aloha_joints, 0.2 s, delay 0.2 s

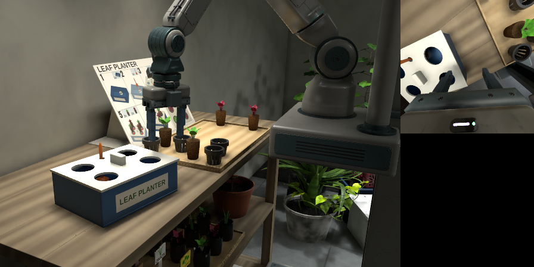R joints -19 38 34 110 -33 41 -79, 402 342 131, 1 1 -100, -48 -88 -1, 72. Torso joints 543. Base. Camera -68 1150 404, 40 -87 -28, -91 -43 1
[-0.325, 0.664, 0.601, 1.918, -0.568, 0.719, -1.380, 0.65, 0.543, 0.000, 0.000, 0.000]

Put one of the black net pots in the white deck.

[-0.234, 0.536, 0.540, 2.202, -0.552, 0.525, -1.248, 0.65, 0.543, 0.000, 0.000, 0.000]
